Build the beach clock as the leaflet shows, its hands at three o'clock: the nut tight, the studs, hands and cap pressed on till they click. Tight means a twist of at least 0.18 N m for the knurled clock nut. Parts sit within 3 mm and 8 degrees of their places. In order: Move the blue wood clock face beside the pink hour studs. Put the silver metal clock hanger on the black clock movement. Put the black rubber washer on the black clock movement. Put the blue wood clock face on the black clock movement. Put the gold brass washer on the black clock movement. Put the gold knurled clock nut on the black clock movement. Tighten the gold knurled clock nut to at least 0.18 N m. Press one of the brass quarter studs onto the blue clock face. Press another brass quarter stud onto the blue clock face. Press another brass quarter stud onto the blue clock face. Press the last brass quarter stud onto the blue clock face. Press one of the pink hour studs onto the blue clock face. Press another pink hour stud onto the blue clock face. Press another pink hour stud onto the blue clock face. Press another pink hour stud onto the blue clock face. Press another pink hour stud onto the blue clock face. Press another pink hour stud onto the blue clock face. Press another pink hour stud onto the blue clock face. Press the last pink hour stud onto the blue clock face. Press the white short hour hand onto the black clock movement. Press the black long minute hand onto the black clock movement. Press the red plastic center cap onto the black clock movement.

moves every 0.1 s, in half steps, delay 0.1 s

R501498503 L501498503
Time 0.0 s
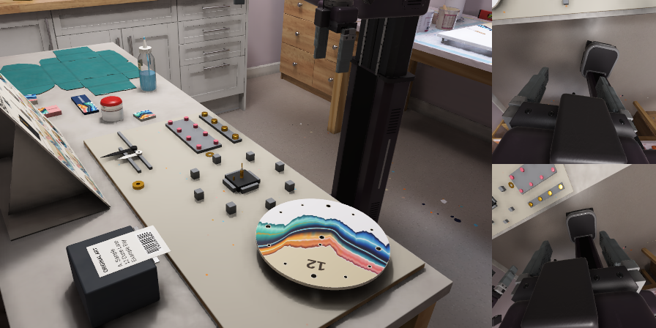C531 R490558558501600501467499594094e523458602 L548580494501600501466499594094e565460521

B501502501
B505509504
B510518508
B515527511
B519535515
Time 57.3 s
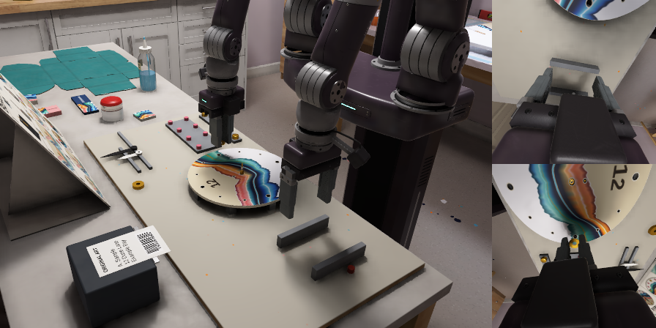C531 R489621471499600500427500431020e512504499 L527620411500600500583500556080e557504434

R547488429499474497500
R537492446498480499500
R522502468498488499500
R510510487
R503512497498498499500
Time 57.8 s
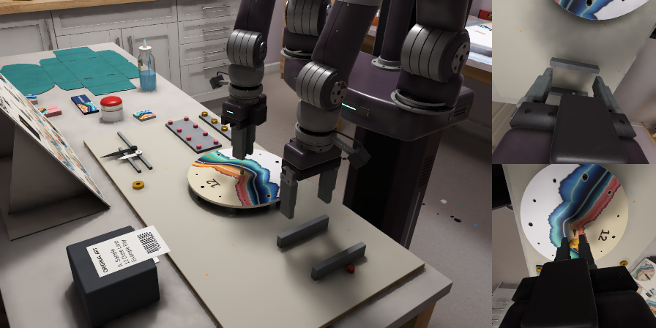C531 R499620456500600501441500419020e516507492 L527620410500600500583500556080e557504434

R502510501
hold
R501500503
hold
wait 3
R498498504
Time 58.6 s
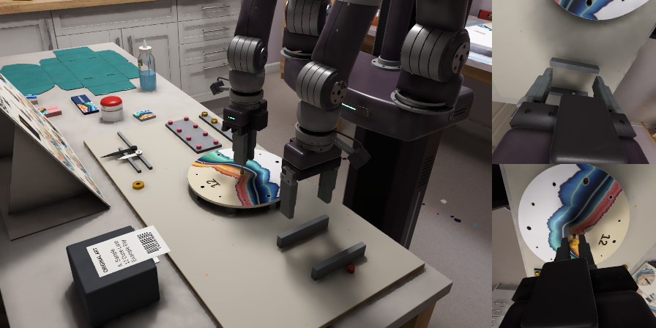C531 R499622455500600500442500419020e516508492 L527620410500600500583500556080e557504434

hold
R501500503
hold
hold
R501506503
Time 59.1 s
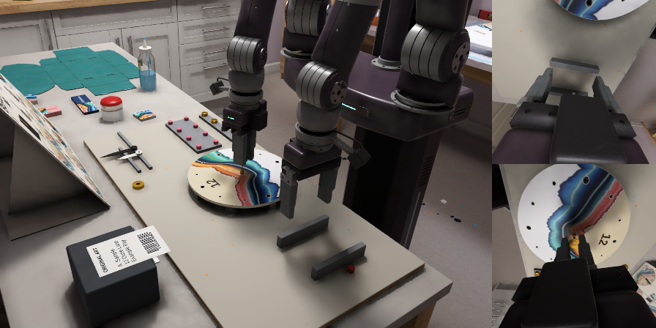C531 R499622456500600500442500419020e516508492 L527620410500600500583500556080e557504434

R501512503
R501514503
R501512503
R502508501
hold
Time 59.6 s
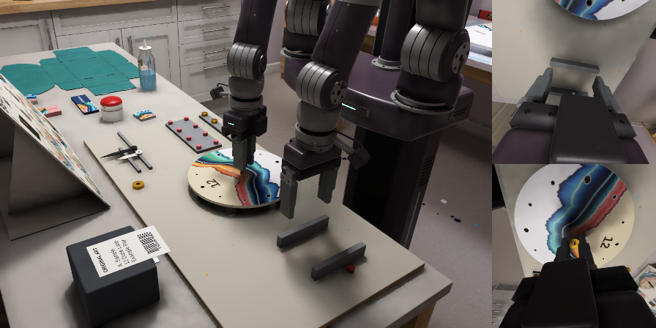C531 R499626456500600500442500419020e515510490 L527620410500600500583500556080e557504434

hold
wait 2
R499500502
R499504502
R501508503
R501508503
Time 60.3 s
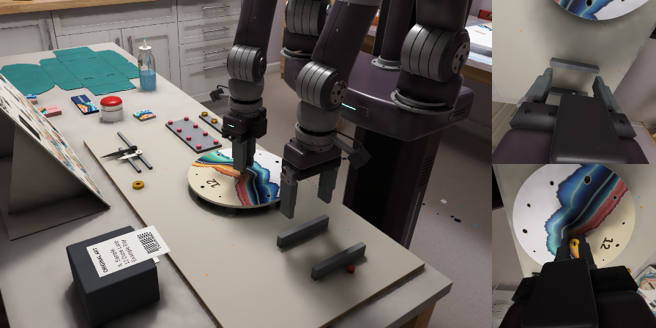C531 R499627456500600500442500419020e515511490 L527620411500600500583500556080e557504435

R501508503
R501508503
R502508501
R502506501
R501506503
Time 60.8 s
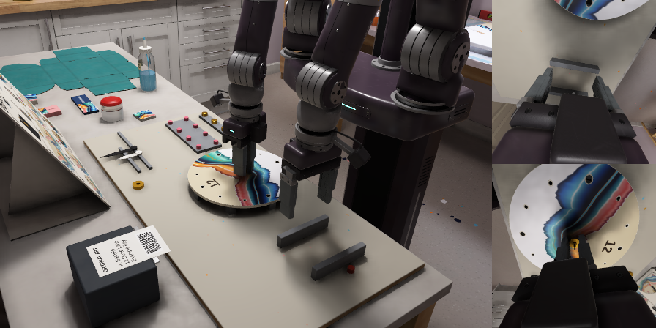C531 R499630455500600500442500419020e515512488 L527620410500600500583500556080e557504435

R499508502
R499508502
R501506503
hold
R501498503
hold
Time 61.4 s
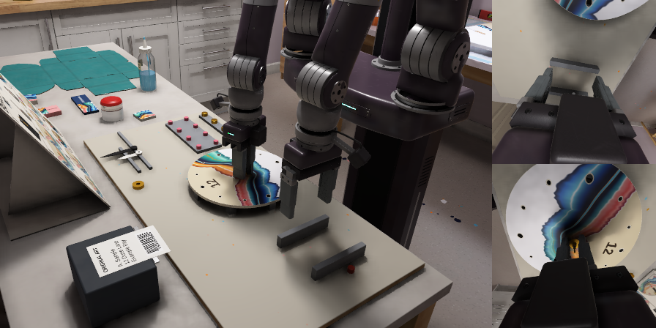C531 R499631456500600500442500419020e514513488 L527620411500600500583500556080e557504434

hold
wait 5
R501496503500500500514
R501496503500500500512
hold
hold
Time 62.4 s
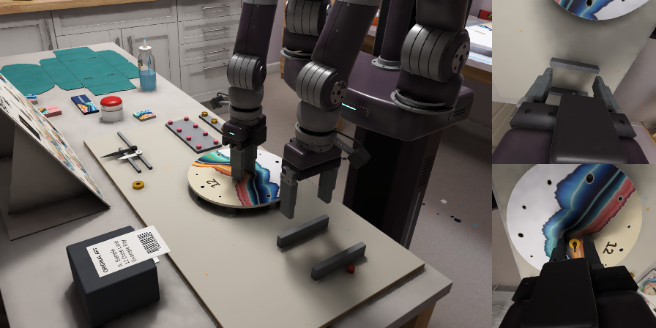C531 R499631456500600500442500419032e514513488 L527620411500600500583500556080e557504434

R500496500
R502484501
R499470502
R492460503
R482456501500502500509
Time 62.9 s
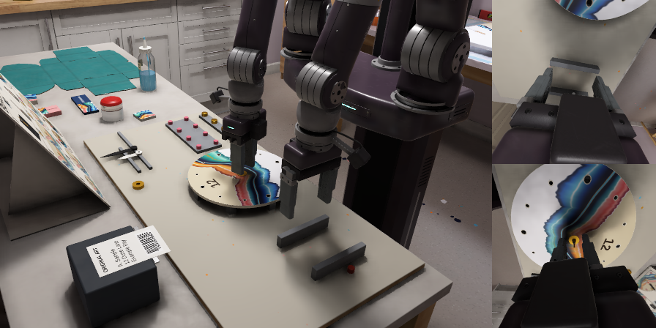C531 R498625456500600500442500419032e515510491 L527620410500600500583500556080e557504434

R459470500500508500500
R434488497500512500500
R415500495500514500500
R405504495500516500500
R402508496500518500500
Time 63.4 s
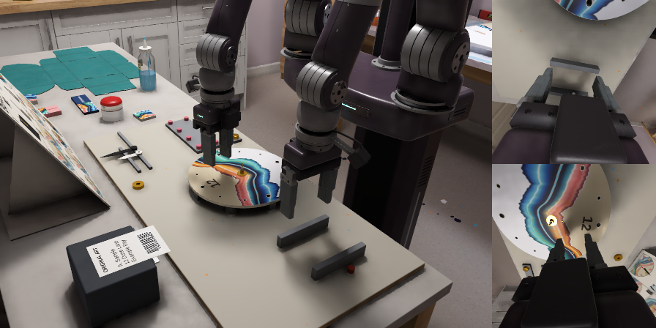C531 R479622454501600500433501426041e505512492 L527620410500600500583500556080e557504434

R402512496499518502500
R402516496498518504500
R402516496499516502500
R405516495499516502500
R412516494499516502500
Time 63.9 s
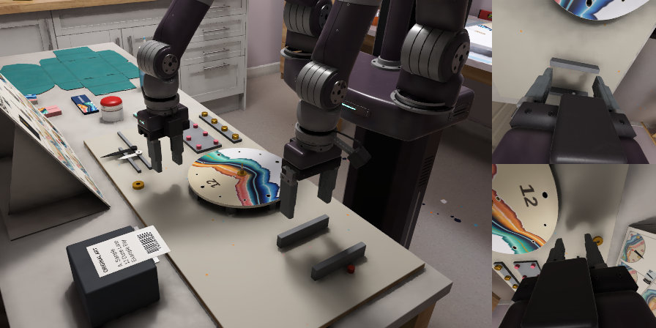C531 R452626452502600500422501438041e490526491 L527620411500600500583500556080e557504435

R431514495499512502500
R451514499498508504500
R474518500
R494520500499502502500
R500516500
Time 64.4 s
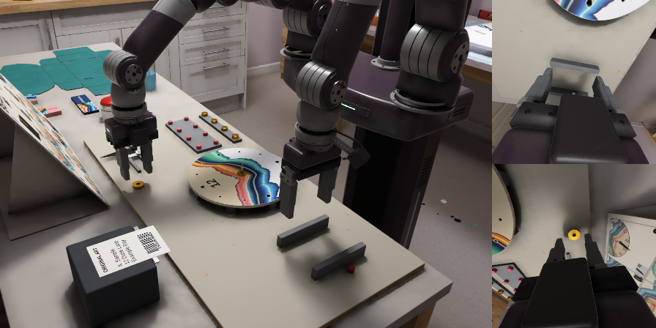C531 R441631451501600499417500444041e484536491 L527620411500600500583500556080e557504435

R502510501
R501504503
hold
hold
R502498501
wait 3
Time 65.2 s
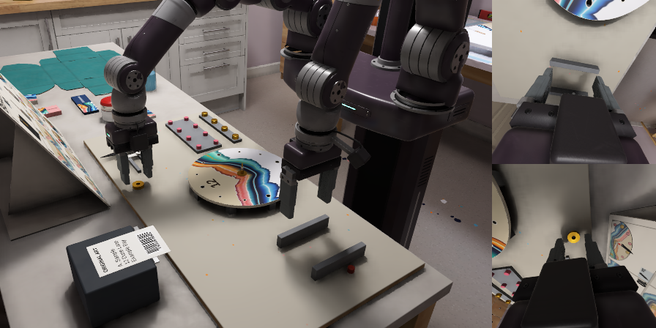C531 R440633451500600499417500444041e484537491 L527620411500600500583500556080e557504435

R502502501
R503506499
R503508497
R505508498
R503508499
R502508501
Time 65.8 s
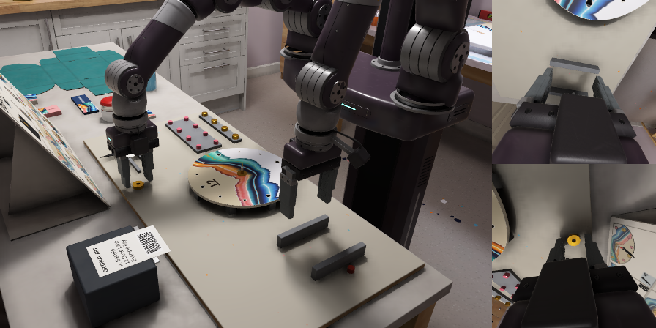C531 R441635451500600499417500444041e484539490 L527620411500600500583500556080e557504435

R502506501
R501506503
R501508503
R502508501
R502508501
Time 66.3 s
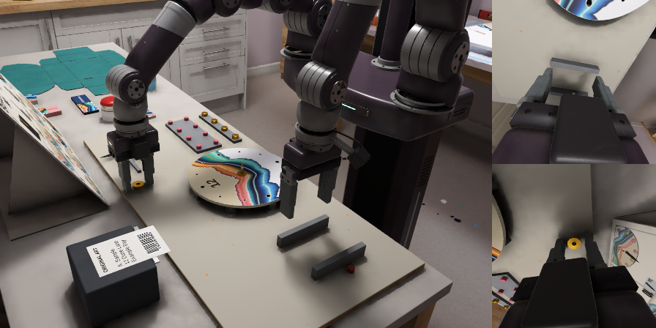C531 R441638451500600499417500444041e483541490 L527620411500600500583500556080e557504435

R502498501
hold
hold
R501498503
hold
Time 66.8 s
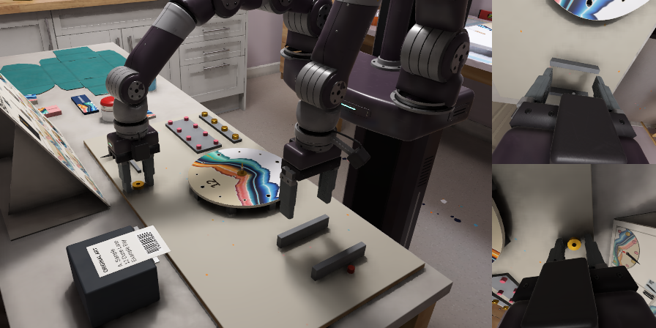C531 R441638451500600499417500444041e483541490 L527620411500600500583500556080e557504435

hold
hold
R502496501502500501478
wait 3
R501496503
R501486503
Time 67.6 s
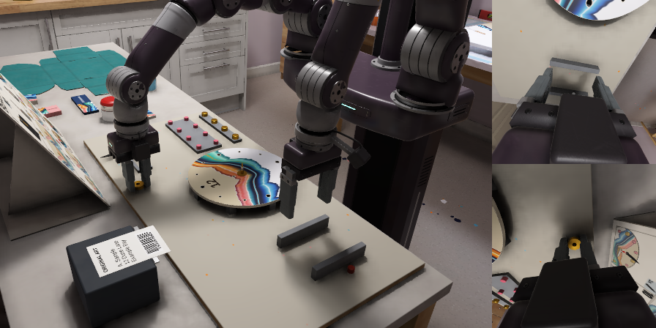C531 R441637450500600500417500444025e484541489 L527620411500600500583500556080e557504435

R501476503
R501466503
R502462501
R502474501
hold
